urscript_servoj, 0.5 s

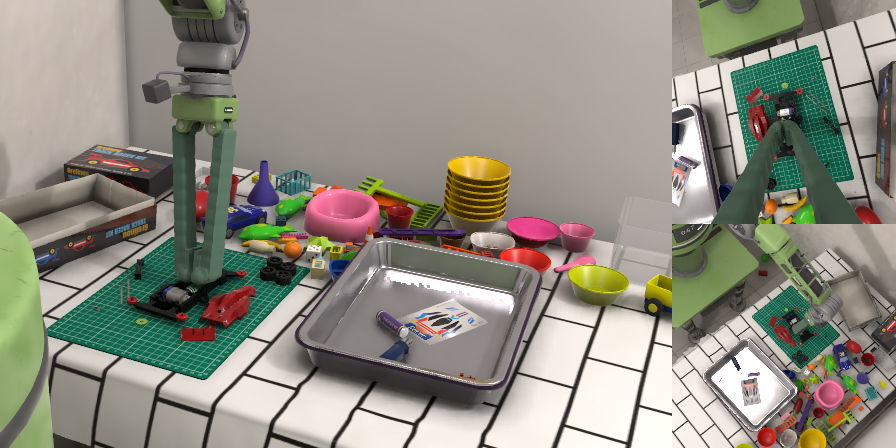R joints -10 83 44 -3 69 -163, 725 96 37, -26 -9 -96, 10 99 -12, 0. Torso joints 98. Camera -226 -442 602, 85 32 -42, 37 -93 5
servoj([-0.1667, 1.4549, 0.7605, -0.0482, 1.2031, -2.8364])
rq_move(255)
set_torso([0.098])

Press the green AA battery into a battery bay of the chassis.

servoj([-0.1678, 1.3992, 0.8289, -0.0615, 1.1907, -2.8082])
